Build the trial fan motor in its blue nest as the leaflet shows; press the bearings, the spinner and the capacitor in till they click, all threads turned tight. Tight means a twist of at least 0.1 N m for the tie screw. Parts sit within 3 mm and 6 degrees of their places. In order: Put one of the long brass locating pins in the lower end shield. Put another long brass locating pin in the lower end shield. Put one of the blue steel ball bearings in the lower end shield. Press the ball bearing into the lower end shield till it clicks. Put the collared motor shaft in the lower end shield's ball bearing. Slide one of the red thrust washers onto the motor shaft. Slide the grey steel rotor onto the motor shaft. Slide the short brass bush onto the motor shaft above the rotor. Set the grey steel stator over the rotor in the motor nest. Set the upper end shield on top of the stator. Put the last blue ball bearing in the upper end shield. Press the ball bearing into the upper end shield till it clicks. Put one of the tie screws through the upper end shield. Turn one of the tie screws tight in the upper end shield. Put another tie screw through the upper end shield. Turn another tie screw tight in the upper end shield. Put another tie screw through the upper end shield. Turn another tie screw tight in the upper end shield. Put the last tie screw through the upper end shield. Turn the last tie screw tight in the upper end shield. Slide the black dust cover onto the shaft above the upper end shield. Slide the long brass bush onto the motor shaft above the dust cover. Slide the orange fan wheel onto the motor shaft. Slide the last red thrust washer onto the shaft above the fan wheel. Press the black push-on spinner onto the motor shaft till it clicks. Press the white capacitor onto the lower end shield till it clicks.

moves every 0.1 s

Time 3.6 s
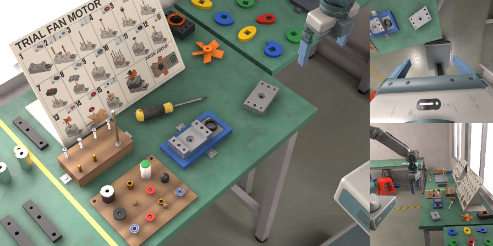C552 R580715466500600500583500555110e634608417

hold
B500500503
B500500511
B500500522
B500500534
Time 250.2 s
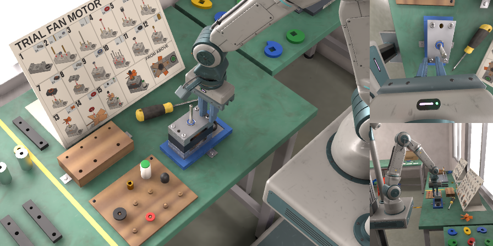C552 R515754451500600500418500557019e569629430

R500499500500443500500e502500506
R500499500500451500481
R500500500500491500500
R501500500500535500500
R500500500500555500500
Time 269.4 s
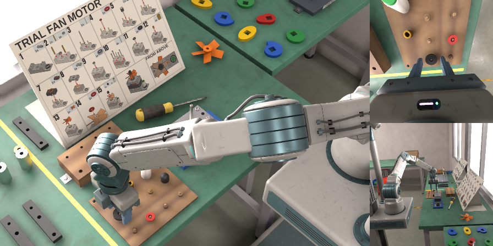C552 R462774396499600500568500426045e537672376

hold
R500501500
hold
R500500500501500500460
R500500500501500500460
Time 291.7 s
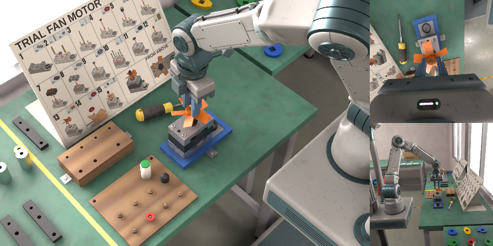C552 R505743448499600499555500416025e562636401

hold
R500500500500500500510
hold
hold
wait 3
R500491500
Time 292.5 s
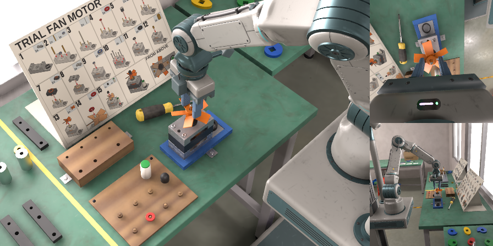C552 R505743448499600499555500416035e561636401

R499482498500499500500
R496475490500497500500
R492475481500496500500e515495493
R487489470501495500500
R484507463501494500500
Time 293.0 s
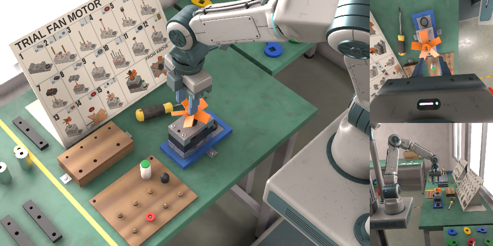C552 R501733440499600500560501420035e568634398

R483521462500495500500
R484528464500495500500
R485530465500495500500
R485530465500495500500
R485530465499495500500
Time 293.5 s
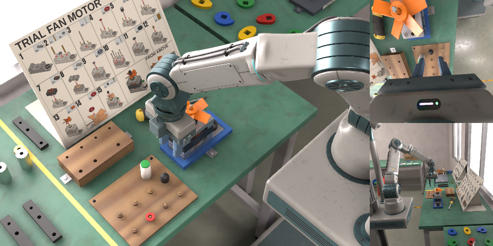C552 R492747420499600500567501426035e560642388

R485530465499495500500
R485531465500495500500
R485530466500495500500e486524479
R486529467500495500500
R488526470500495500500
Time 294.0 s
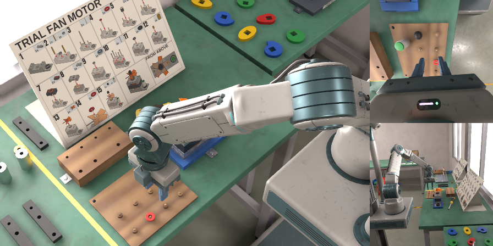C552 R483764401500600501574500433035e551654378

R491520477500497501500
R494513485500498501500
R497506492
hold
hold
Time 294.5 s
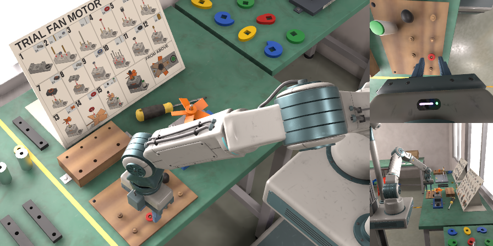C552 R480771394500600501576501436035e549660374

R500499501
hold
hold
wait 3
R500506501
R500513500
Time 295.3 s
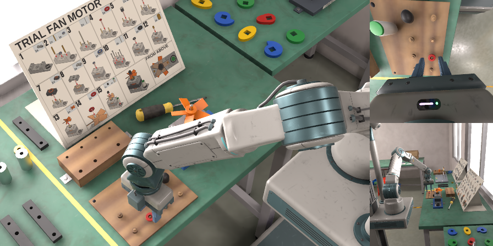C552 R480772394499600501576501436035e548660374

R500513500
R500508500
hold
R500501500
R500500500499500500465
